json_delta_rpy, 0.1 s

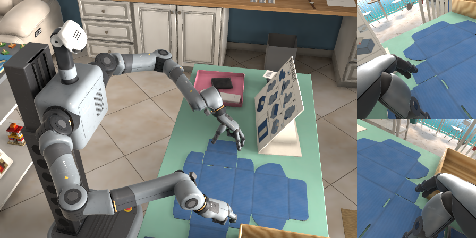R 680 -247 851, -10 30 -95, 99 10 -7, 96, tips 17 -10 122, 29 104 124, 6 105 125, -13 40 67. L 663 126 852, -7 -32 -95, -100 2 7, 96, tips 17 11 122, 29 -104 124, 6 -105 125, -13 -40 67. Base. Camera 772 -1076 1985, -20 74 -64, 97 25 -2

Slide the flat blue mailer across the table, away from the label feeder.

{"right": {"position": {"x": 2.5, "y": 0.4, "z": -12.2}}, "left": {"position": {"x": 2.5, "y": 0.3, "z": -12.5}, "rotation": {"roll": -0.3, "pitch": 0.0, "yaw": 0.2}}}
